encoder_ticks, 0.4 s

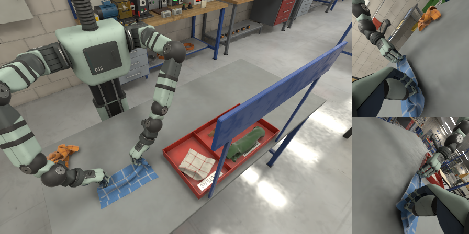R joints 109 30 4 88 -24 -29 -100, 473 -238 47, 0 -1 -100, 10 99 -1, 0, tips 13 41 103, 18 54 105, 3 53 106, -11 49 103. L joints 99 4 38 86 1 -9 -83, 468 -57 48, 1 -1 -100, -12 99 -1, 0, tips 13 -39 104, 17 -52 105, 3 -51 105, -11 -45 103. Torso joints 836. Base. Camera 922 -155 770, -58 39 -72, 57 82 -1
3289,2386,2096,3050,1774,1713,913,0,13,41,103,18,54,105,3,53,106,-11,49,103,3177,2098,2479,3030,2058,1946,1107,0,13,-39,104,17,-52,105,3,-51,105,-11,-45,103,836,0,0,2048

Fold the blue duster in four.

3292,2390,2075,3094,1765,1737,882,0,16,64,89,17,41,100,4,43,102,-11,48,103,3176,2100,2471,3075,2050,1979,1097,0,17,-63,89,17,-36,99,4,-41,101,-11,-45,102,836,0,0,2048
